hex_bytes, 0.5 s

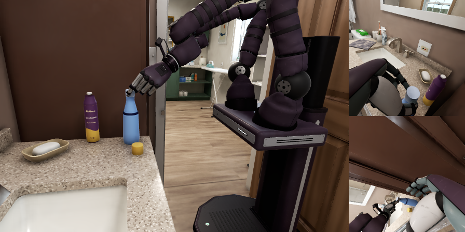R 40 -16 1074, -2 2 -100, -92 39 3, 114, tips 15 -24 137, 21 109 141, 4 109 141, -13 110 136, -28 111 118. L -141 146 731, -67 71 22, 29 -2 96, 13, tips 16 -22 139, 14 -63 140, 7 -37 65, -9 -36 58, -23 -36 52. Camera 336, 1 30 95, 100 -4 0

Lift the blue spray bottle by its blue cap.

8018058028008008000008008008008008008008008008008008008008008008008237FC7E5800800800FFF800800800800800800800800800800800800800800800
